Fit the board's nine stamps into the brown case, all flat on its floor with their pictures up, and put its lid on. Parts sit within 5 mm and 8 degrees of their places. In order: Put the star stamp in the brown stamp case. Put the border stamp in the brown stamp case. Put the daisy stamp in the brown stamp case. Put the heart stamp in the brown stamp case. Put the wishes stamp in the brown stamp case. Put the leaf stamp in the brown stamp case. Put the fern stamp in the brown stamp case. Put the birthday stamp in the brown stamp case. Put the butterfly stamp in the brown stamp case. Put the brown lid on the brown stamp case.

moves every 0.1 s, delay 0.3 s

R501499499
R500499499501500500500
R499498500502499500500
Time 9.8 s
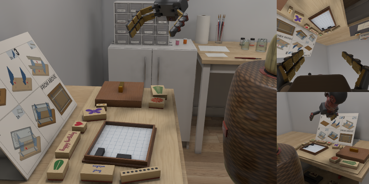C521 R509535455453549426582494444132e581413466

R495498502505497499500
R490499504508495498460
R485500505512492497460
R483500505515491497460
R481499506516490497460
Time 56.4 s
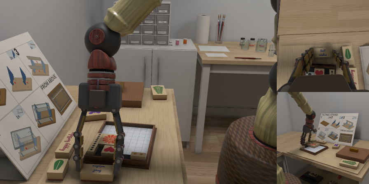C521 R480596383498592462400500505071e560465427

hold
hold
hold
hold
hold
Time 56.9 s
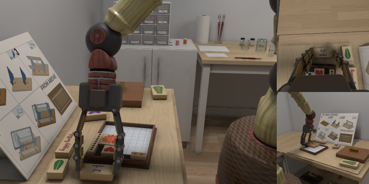C521 R480596383497592462400499505071e560464427

R501494501
R501488502
R502480509500501500500
R503475517
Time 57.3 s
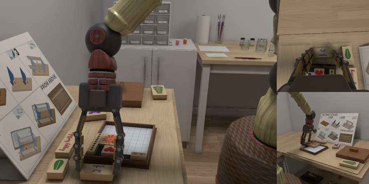C521 R480596383497592462400499505070e560464427

R504473528500502500500
R505475536500502499500
R506482542500502499500
R506489543500502500500
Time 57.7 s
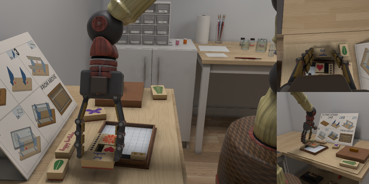C521 R480588387497592462400499507070e564462429

R506495543500503500500
R506498543
R506503543501502499500
R505506540501502499500
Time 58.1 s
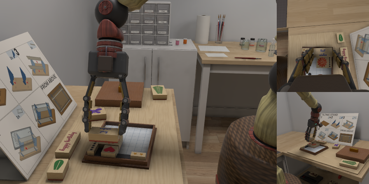C521 R482582404496592461400499510070e571459435

R504508531501502500500
R504509522
R503507512501501500500
R502505505
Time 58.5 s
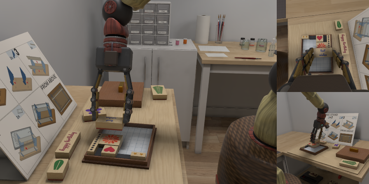C521 R484584420495592461401500513070e572458440

hold
hold
hold
R501500501
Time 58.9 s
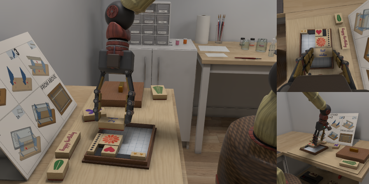C521 R484587425495592462401500514070e571459442

R500502500
R500504500
R501505500
R501506500
R501506500
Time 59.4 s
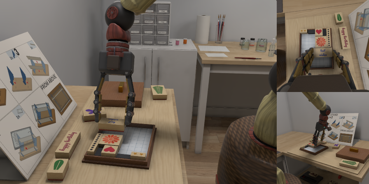C521 R484588425495592462401500514070e570459442

R501506500
R501506500
R500505500
R499504500
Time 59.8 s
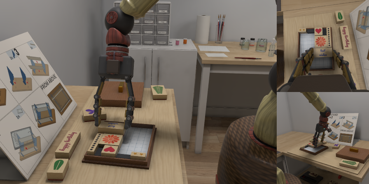C521 R484591424495592462401500514070e568460442

R500503500
R501503500499500500510
R501501501499500500507
Re494498500
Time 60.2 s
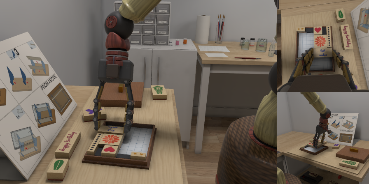C521 R484593424495592462401500514070e567461442

hold
hold
hold
hold
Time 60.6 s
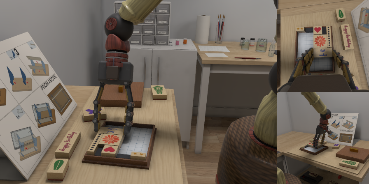C521 R484594424495592461401500514070e566461442

hold
R501495500
R501491500500501500500
R500485499
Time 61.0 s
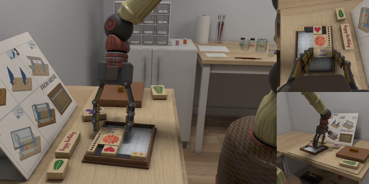C521 R484595424495592461401500514078e565461442

R499483498500503500488
R496484493500508500500
R494489488500513500500
R491493484500516500500
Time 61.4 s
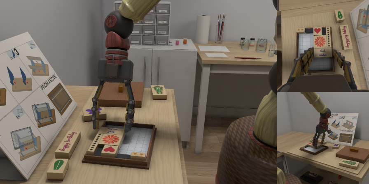C521 R483592424495592462401500515078e567460442

R489496483500518500500
R488498482500519500500
R489498482500519501500
R489498482500519501500
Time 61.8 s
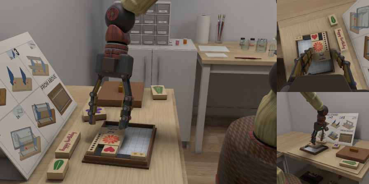C521 R481587419489592463405501530073e571459440

R489498482500520500500
R489498482500520500500
R489499481500519500500
R489499482500519500500
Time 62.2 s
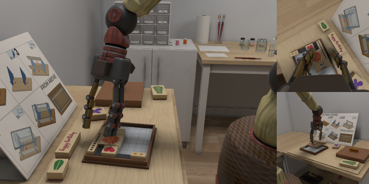C521 R476587411479593468417500555066e572458436

R489498482500520500500
R489497483500520501500
R490498482499520501500
R490498482499520500500
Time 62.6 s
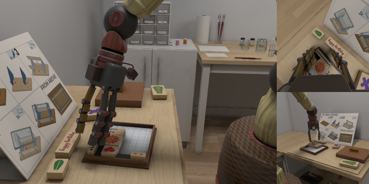C521 R471588403472593476435500576066e572458432

R489498482500520500500
R489499482500519500500
R489499482500520501500
R489499483500520501500
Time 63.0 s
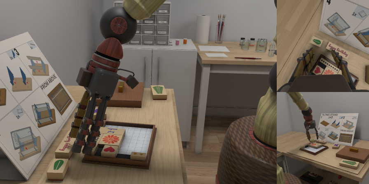C521 R466587396466593485459500591066e570458427

R491500485500518500500
R493503488499514500500
R495504492499510501500
R498504496
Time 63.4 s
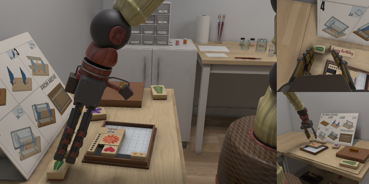C521 R461588388463593495485499599066e566461421

R501502499500502500500
R502501501
hold
hold
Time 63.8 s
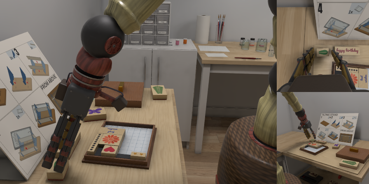C521 R458590384462593501500499600066e563463417

hold
R500501501499500500500
R500505501
R500508501
R501508500500499500483
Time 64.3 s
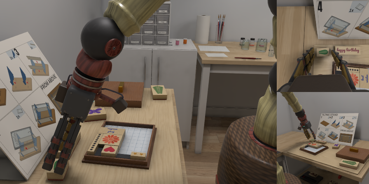C521 R459590384462593501501499600066e562463417

R501506500
R501504501
R501501501
hold
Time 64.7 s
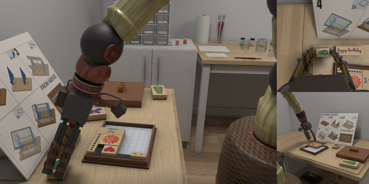C521 R458594384463593500500500600066e560465416

R501498501500501500487
hold
hold
R501498500499499500491
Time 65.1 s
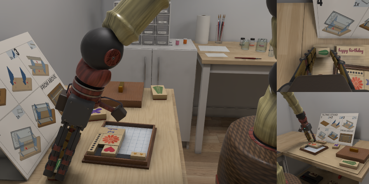C521 R458595384463593500500500600053e560465416

hold
R501498501500500500500
hold
hold
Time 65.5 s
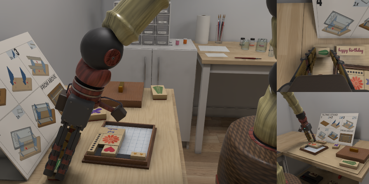C521 R458595384463593500500500600052e560465416

R502493501
R504487502
R509479507500501501500
R517474514
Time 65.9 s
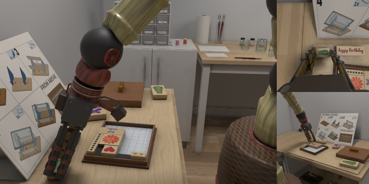C521 R458595384463593500500500600052e560465416

R527471522500502500500
R536472529500504499500
R540478534500505499500
R542484535500504499500
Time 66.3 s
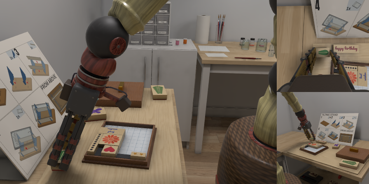C521 R462589386462593500501500600052e566461419

R542493535501504499500
R542500535501504500500
R541506535501504500500
R539509533500504499500
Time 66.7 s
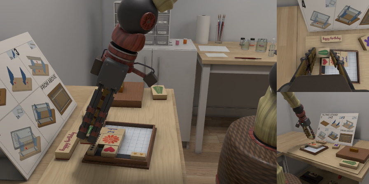C521 R477580399462593502506501600052e583454427

R531511526500503499500
R522511518501503499500
R512509510
R505506504
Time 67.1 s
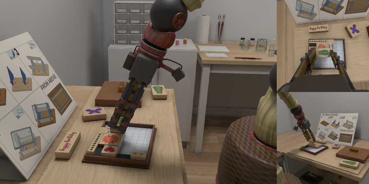C521 R493582413462592504511501599052e597452434

hold
R501500501
hold
hold
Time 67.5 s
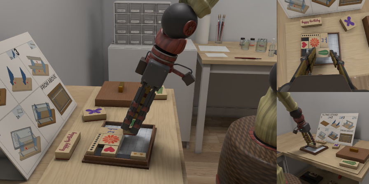C521 R499586418463593506514500599052e599452435

R501499500
R501501499
R501504499
R501506500
R501507501
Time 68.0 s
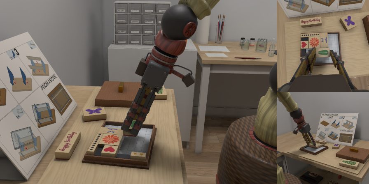C521 R499587418463593506514500599052e599452435

R501507501
R500506501
R500505501
R500505501
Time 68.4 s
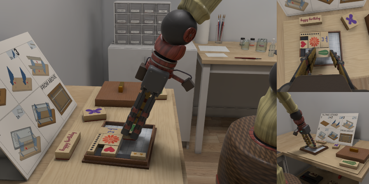C521 R499590417463593506514500599052e597453434

R500505501
R500504501
R500502501500500501510
R501500501500500501507
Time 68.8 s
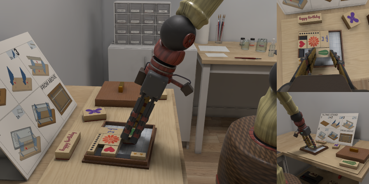C521 R498593417463593506514500599052e595453433

hold
hold
hold
hold
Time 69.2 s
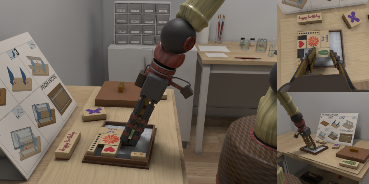C521 R498594417462593506514500599053e593454433

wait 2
R501494501
R501490501
R501484501
R502482503499500500540
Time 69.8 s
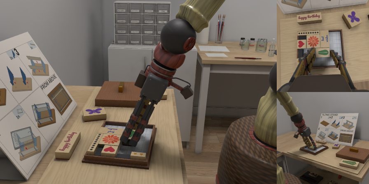C521 R498594418463593506514500599059e593454433

R504484511499499500540
R506488521500498500540
R509493534500498500540
R512496545500498500540
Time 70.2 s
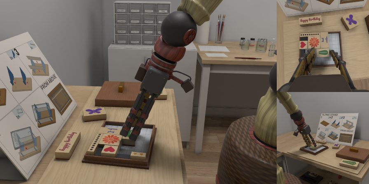C521 R498589418462593505514500599059e597453434

R515499552500497499540
R516499554501497500540
R515498555501497500540
R516498555501497500535
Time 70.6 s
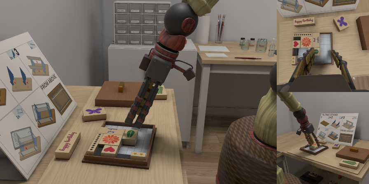C521 R501586430462593503511501599067e604451437

R516499555501497499500
R516500555501497500500
R515499556501497500500
R516499556501498500500
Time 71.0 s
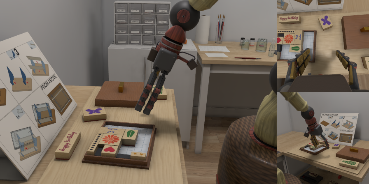C521 R507586452462593501506501600101e609451438

R516500555502498499500
R516501555502497499500
R515502555501497499500
R515503554501498499500
